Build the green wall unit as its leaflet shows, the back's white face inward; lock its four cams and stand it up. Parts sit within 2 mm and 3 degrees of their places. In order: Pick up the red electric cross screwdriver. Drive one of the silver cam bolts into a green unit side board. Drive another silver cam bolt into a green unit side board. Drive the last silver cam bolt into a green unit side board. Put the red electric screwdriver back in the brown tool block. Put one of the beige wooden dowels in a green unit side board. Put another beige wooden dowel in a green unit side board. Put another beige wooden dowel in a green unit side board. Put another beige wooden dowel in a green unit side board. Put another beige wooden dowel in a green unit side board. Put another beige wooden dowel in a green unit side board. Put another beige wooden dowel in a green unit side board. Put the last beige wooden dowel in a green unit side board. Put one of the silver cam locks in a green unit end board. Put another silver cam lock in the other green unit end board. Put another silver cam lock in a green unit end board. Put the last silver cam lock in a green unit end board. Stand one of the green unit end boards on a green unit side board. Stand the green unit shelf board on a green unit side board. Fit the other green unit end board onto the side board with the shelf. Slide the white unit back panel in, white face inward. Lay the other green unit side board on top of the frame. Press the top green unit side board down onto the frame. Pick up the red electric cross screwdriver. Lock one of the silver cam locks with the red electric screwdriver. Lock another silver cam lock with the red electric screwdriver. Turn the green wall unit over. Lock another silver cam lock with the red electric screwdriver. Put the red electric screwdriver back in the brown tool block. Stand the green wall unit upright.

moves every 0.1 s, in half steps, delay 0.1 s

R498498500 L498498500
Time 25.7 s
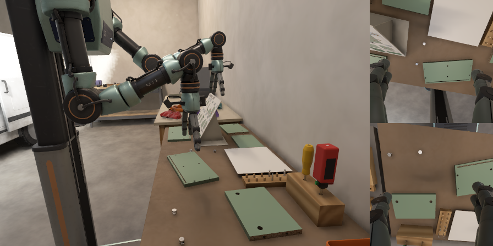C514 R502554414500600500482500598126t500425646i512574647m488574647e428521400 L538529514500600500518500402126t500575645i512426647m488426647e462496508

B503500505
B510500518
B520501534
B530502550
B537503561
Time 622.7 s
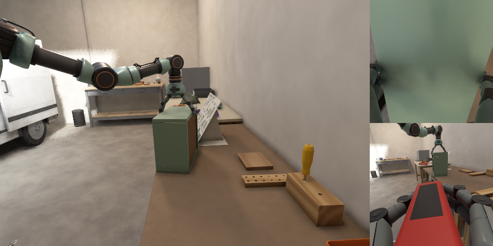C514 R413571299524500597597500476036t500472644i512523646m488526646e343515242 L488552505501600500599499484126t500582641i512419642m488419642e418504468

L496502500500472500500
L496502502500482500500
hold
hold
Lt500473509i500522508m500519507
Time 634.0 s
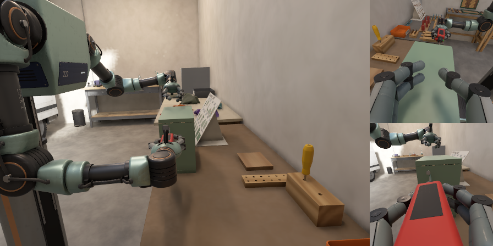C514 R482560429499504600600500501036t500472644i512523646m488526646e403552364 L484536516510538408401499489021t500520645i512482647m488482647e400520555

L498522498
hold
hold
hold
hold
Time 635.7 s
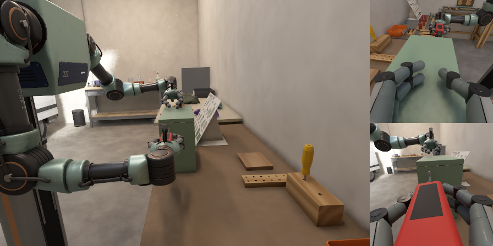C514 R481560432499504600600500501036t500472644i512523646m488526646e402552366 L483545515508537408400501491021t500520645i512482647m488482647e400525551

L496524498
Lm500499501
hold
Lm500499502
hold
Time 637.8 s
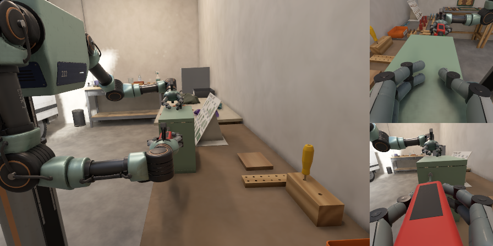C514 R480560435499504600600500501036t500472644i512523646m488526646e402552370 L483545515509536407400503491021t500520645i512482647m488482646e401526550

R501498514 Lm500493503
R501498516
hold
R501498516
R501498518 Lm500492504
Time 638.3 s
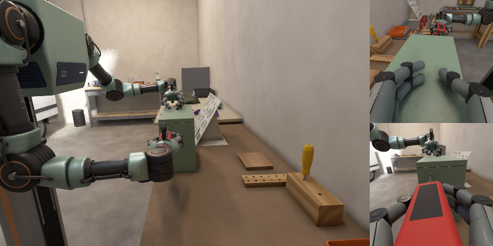C514 R480560435499504600600499501036t500472644i512523646m488526646e402552371 L483545515509537407400503491021t500520645i512482647m488482646e401525550

Rt500532487i500474490
hold
L498524498
Lm500492504
hold
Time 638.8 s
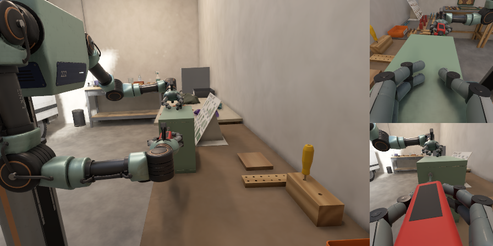C514 R480560435499504600600499501036t500472644i512523646m488526646e402552371 L483545515509537408400503491021t500520645i512482647m488482646e401525550

Lm500491504
hold
hold
hold
R501498510
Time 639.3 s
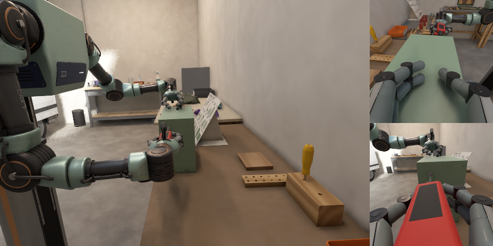C514 R480560435499504600600498501036t500472644i512523646m488526646e402552371 L483545515509537408400503491021t500520645i512482647m488482646e401525550

R500498500 Lm500490505
R501500490
R502502480
R504512470498500502500
R503526466
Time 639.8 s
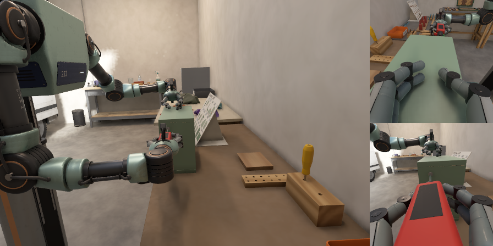C514 R480560432499504600600499501036t500472644i512523646m488526646e402552368 L483545515509536407400503492022t500520645i512482647m488481647e401526550

R502550478496500502500
R502570494494500500500 Lm500490503
R500580502494500500500
R500580502494500500500
R500584500492502501500
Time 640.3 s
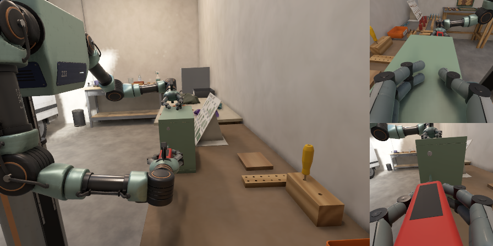C514 R480577428499507600600500501036t500472644i512523646m488526646e404552365 L483545515509536407400503492021t500520645i512482647m488482647e401526550

R500580500 Lm500490503
R500572500494500500500
R502560502494500498500
R502546502
R500530500496500500500 Lm500490503
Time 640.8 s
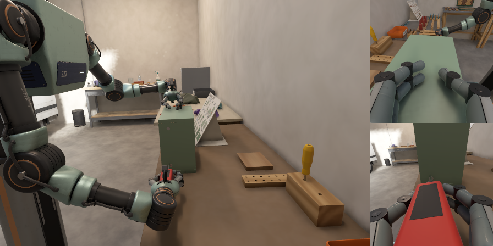C514 R479596429500512599600500500036t500472644i512523646m488526646e409551368 L483545515509536407400503492021t500520645i512482647m488482647e401526550

R500516500
Lm500489503
hold
hold
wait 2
R506502502
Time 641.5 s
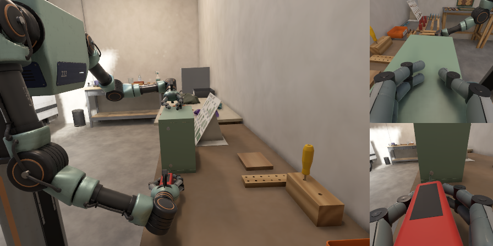C514 R479599429500513599600500500036t500472644i512523646m488526646e411551368 L483545515509536407400503492022t500520645i512482647m488481646e401526550

R508502501
hold
hold
hold
R501500510
R502502520
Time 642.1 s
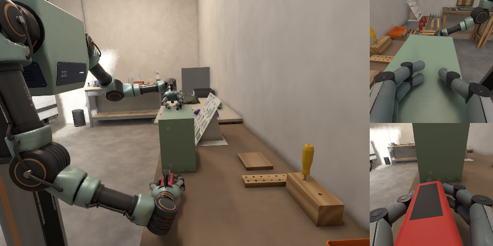C514 R480599429500513599600500500036t500472644i512523646m488526646e412551368 L483545515509536407400503492022t500520645i512482647m488481646e401526550

R502502524
R502502522
R501502514
hold
hold
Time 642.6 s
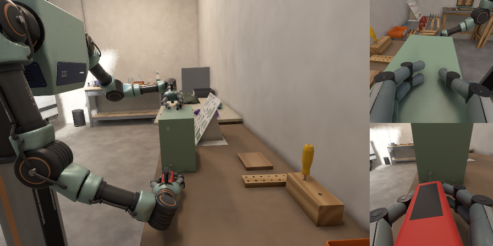C514 R480600434500513599600500500036t500472644i512523646m488526646e412551371 L483545515509536407400503492022t500520645i512482647m488481646e401526550

hold
Lm500490504
R502500502
R502500506
R503500510
R503500510
R503500508
R503500508
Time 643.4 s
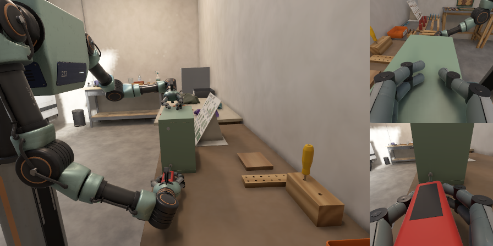C514 R480600435500513599600500500036t500472644i512523646m488526646e413551372 L483545515509536407400503492022t500520645i512482647m488481646e401526550

hold
hold
hold
R503500508
R501500514498502500500
R501500516
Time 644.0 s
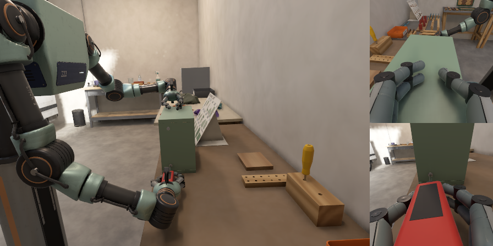C514 R480600435500513599600500500036t500472644i512523646m488526646e413551372 L483545515509536407400503492022t500520645i512482647m488481646e401526550

R501502518 Lm500489504
hold
R504500520
hold
R502500522
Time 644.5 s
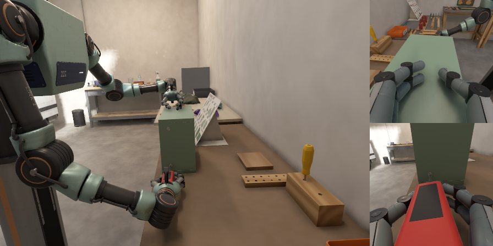C514 R480600435500513599600500500036t500472644i512523646m488526646e412551373 L483545514509537407400503491022t500520645i512482647m488481646e401526550

hold
hold
hold
hold
hold
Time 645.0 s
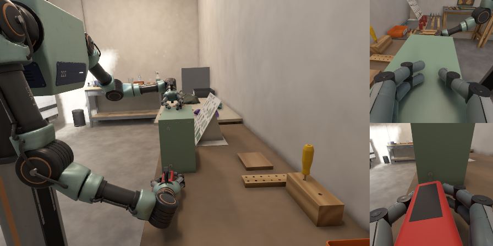C514 R480600435500513599600499500036t500472644i512523646m488526646e412551373 L483546514509537407400503491022t500520645i512482647m488481646e401526550

hold
hold
hold
Lm500489505
hold
hold
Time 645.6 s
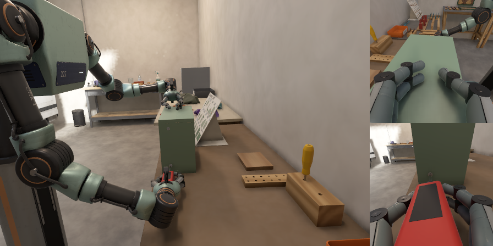C514 R480600435500513599600498500036t500472644i512523646m488526646e412551373 L483545515509537407400503491022t500520645i512482647m488481647e401526550

hold
Lm500489504
hold
hold
hold
Lm500490503
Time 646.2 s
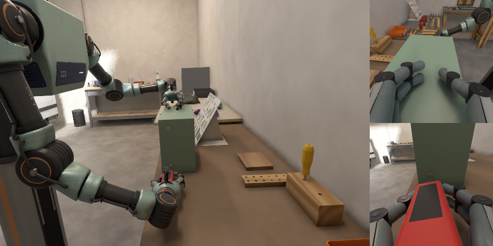C514 R480600435500513599600498500036t500472644i512523646m488526646e412551373 L483545514509537407400503491022t500520645i512482647m488481647e401526550

hold
L500522502
R503500514 L500502502
R502498504 L500478502
R501496492 L510456501m500492502
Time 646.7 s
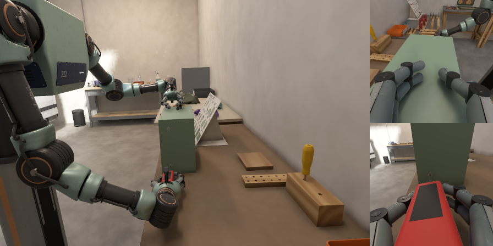C514 R480600436500513599600499500036t500472644i512523646m488526646e412551373 L483545515509538408400501491024t500520645i512482647m488476649e401525551

R500494478 L520442502m500504498
R497488464 L544438501m500508497
R497476456 L568442501m500509497
R499458458502500500500 L570454503
R499436466504500500500 L554468504
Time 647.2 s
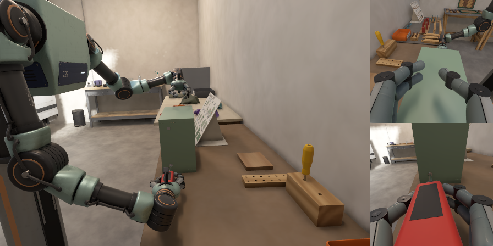C514 R480596429501513599600500499036t500472644i512523646m488526646e410551368 L495531516508537408400500491023t500520645i512482647m488479647e412523549

R496424470504500500500 L528482502
R494422470
R506432467498498498500
R523448466488494497500
R542472467479492494500
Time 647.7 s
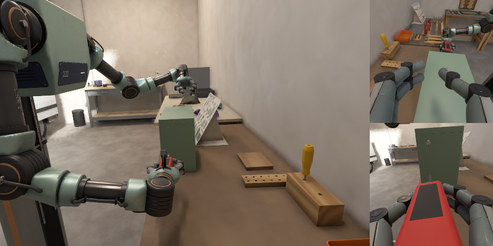C514 R481578420500514599600499501036t500472644i512523646m488526646e404551359 L500528516508537408400500491022t500520645i512482647m488481647e422522545

R550490468471492492500
R552496470469494492500
R550496472469494490500
R544496473469494492500
R540494473471494492500
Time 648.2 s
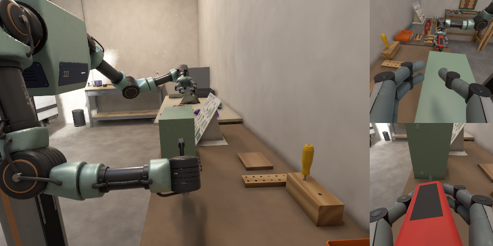C514 R494577412495539592599494508036t500472644i512523646m488526646e416548355 L501528516508538408400500491022t500520645i512482647m488481647e422522545

R536496477475496494500
R531498482480496496500
R521496486486496495500
R515494491490498497500
R506496494494500498500
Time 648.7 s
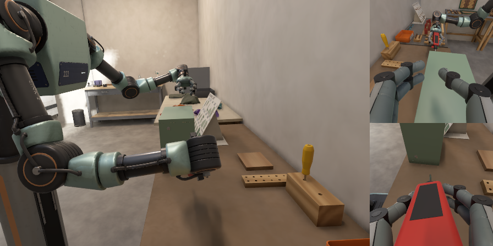C514 R503577407493556583599492514036t500472644i512523646m488526646e426546356 L501528516508538408400500491022t500520645i512482647m488481647e422522545

hold
hold
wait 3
R496498498
R494496498
R494496498
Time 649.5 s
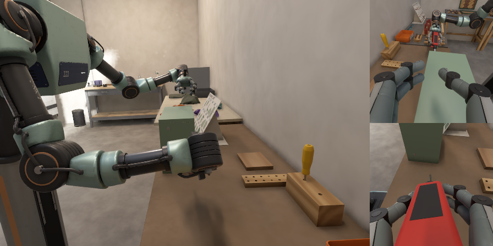C514 R503577406494557582599492514036t500472644i512523646m488526646e427545356 L501528516508538408400500491022t500520645i512482647m488481647e422522545

hold
hold
hold
B502502500
B509507500
B518514500
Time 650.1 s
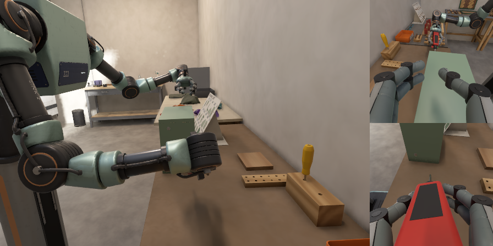C514 R503577406494557582599492514036t500472644i512523646m488526646e427545356 L501528516508538408400500491022t500520645i512482647m488481647e422522546

B528522500
R504500506498498500500 B537529500
R502498506 B544534500
B547537500
B551540500
